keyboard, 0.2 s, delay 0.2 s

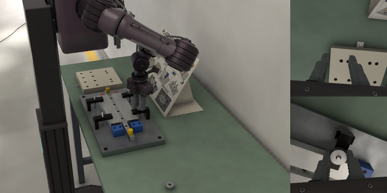R -22 870 1410, 0 100 0, 72 0 -70, 27. L -146 796 1905, 1 100 0, 33 0 -94, 36. Base. Camera 963, 0 50 86, 100 0 0

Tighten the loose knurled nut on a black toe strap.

R> z16
